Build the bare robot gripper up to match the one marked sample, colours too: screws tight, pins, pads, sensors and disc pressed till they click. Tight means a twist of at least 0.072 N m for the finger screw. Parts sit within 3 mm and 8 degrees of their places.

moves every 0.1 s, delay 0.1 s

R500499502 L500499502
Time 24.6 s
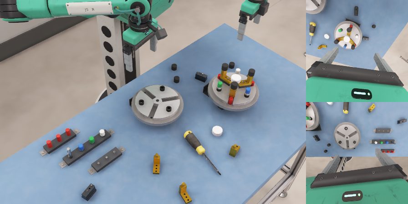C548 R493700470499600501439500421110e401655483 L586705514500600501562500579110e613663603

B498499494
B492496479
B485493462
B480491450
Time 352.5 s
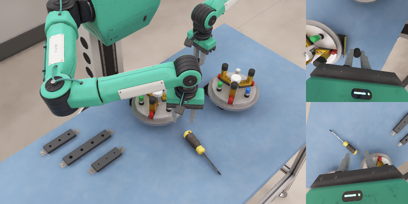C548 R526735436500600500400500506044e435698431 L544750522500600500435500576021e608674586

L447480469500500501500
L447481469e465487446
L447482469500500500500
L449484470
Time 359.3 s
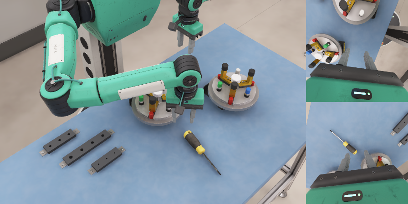C548 R526735436500600500400500506044e435698431 L532728517500600500434500576044e602663578

hold
hold
hold
hold
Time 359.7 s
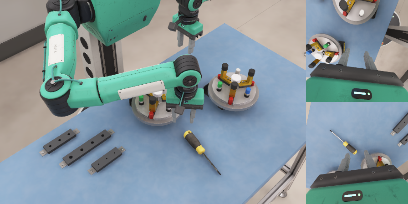C548 R526735436500600500400500506044e435698431 L532728517500600500434500576044e602663578

done
